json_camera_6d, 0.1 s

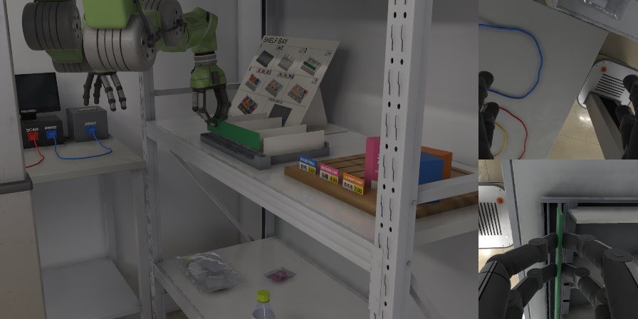R -69 -104 1480, 12 96 27, 86 -24 46, 0, tips 18 -4 145, 18 8 146, -18 6 146, -18 -7 146. L -411 -171 1675, 1 96 27, 72 17 -67, 126, tips 18 74 147, 18 -74 147, -18 -74 147, -18 74 147. Base. Camera 359, -1 -96 -27
{"right": {"position": [-0.069, -0.104, 1.480], "rotation": [-0.499, -0.180, 0.848, 0.858, -0.235, 0.456], "gripper": 0.000, "thumb": [0.018, -0.004, 0.145], "index": [0.018, 0.008, 0.146], "middle": [-0.018, 0.006, 0.146], "ring": [-0.018, -0.007, 0.146]}, "left": {"position": [-0.411, -0.171, 1.675], "rotation": [0.694, -0.201, 0.691, 0.720, 0.174, -0.672], "gripper": 0.126, "thumb": [0.018, 0.074, 0.147], "index": [0.018, -0.074, 0.147], "middle": [-0.018, -0.074, 0.147], "ring": [-0.018, 0.074, 0.147]}, "base": [0.000, 0.000, 0.000]}

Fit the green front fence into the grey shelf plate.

{"right": {"position": [-0.067, -0.104, 1.480], "rotation": [-0.500, -0.177, 0.848, 0.859, -0.230, 0.458], "gripper": 0.000, "thumb": [0.018, 0.027, 0.122], "index": [0.018, -0.034, 0.113], "middle": [-0.018, -0.037, 0.111], "ring": [-0.018, 0.037, 0.110]}, "left": {"position": [-0.411, -0.171, 1.675], "rotation": [0.694, -0.201, 0.692, 0.720, 0.174, -0.672], "gripper": 0.126, "thumb": [0.018, 0.074, 0.147], "index": [0.018, -0.074, 0.147], "middle": [-0.018, -0.074, 0.147], "ring": [-0.018, 0.074, 0.147]}, "base": [0.000, 0.000, 0.000]}
